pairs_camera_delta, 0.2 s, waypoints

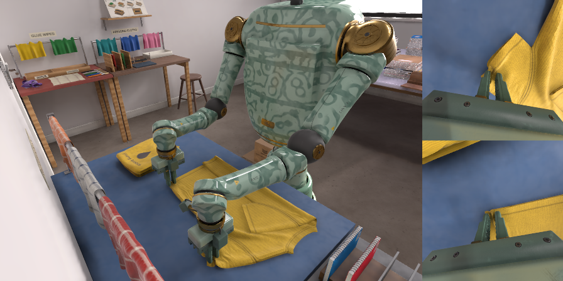R -151 155 951, 3 87 50, 78 -33 53, 12. L 3 307 673, 3 87 50, 78 -33 54, 12. Base. Camera 1376, -4 -87 -50

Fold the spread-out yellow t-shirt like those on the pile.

R: position x=+5 y=+1 z=+5 rotation rx=+0.1 ry=+0.1 rz=-0.1 grip=-6 | L: position x=+5 y=+1 z=+4 rotation rx=+0.0 ry=+0.4 rz=-0.6 grip=-6
